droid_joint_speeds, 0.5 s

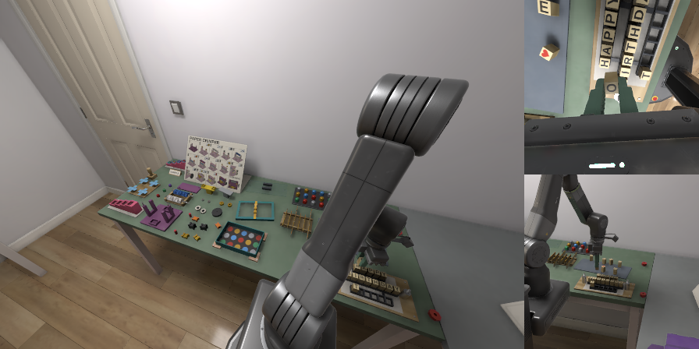R joints 26 32 115 0 33 -131, 340 -207 113, 0 0 -100, -97 -26 0, 17. Torso joints 475. Base. Camera -87 28 751, 75 27 -60, 34 -94 0

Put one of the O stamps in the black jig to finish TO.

[0.28, 0.05, 0.21, 0.01, -0.26, 0.17, 1.00, 0.000, 0.000, 0.000, 0.000]
